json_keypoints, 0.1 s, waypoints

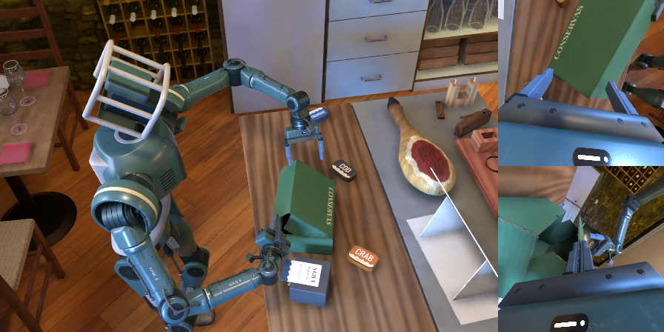R 444 -2 998, 1 100 0, -70 1 72, 2. L 527 212 1070, 16 -36 -92, -96 -26 -6, 99. Base. Camera 591 -1075 2381, -14 68 -72, 99 14 -7
{"right": {"points": [442.8, -122.0, 998.0, 452.1, -2.1, 990.4, 436.8, -1.9, 1006.1]}, "left": {"points": [508.3, 255.2, 1180.1, 469.5, 196.7, 1065.9, 584.6, 227.4, 1073.5]}, "base": [0.0, 0.0, 0.000]}

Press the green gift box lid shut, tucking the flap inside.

{"right": {"points": [452.6, -121.3, 989.9, 463.7, -1.5, 985.3, 446.7, -1.2, 995.9]}, "left": {"points": [523.2, 204.6, 1179.0, 464.6, 164.7, 1065.2, 583.8, 172.9, 1063.7]}, "base": [-0.1, -0.2, 0.000]}
